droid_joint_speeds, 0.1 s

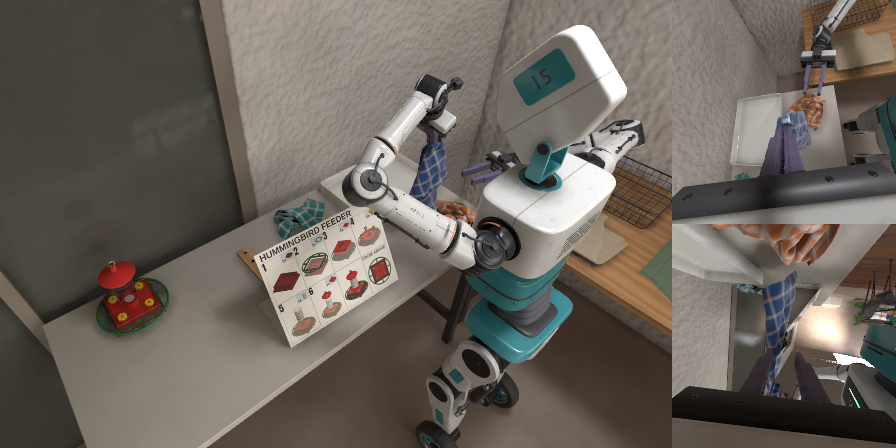R joints 82 91 -117 119 10 50 -130, 353 -180 220, 26 97 0, -97 26 0, 40. L joints 122 34 -79 105 -64 77 -9, 406 -2 422, 24 -50 -83, -97 -10 -22, 3. Torso joints 400. Base. Camera -254 923 1120, 56 -46 -69, -64 -77 0

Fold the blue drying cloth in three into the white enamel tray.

[0.00, 0.00, 0.00, 0.00, 0.00, 0.00, 0.00, 0.69, 0.00, 0.00, 0.00, 0.00, 0.00, 0.00, 0.00, 1.00, 0.000, 0.000, 0.000, 0.00]
